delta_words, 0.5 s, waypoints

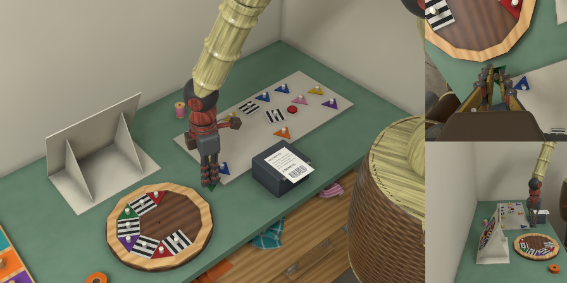R -58 984 920, 1 100 1, -33 -1 94, 11. Camera 1066, -3 68 73, 100 5 0

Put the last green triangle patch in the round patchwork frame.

R left 49 down 17 near 118 tipnear 1 ccw 5 close 4
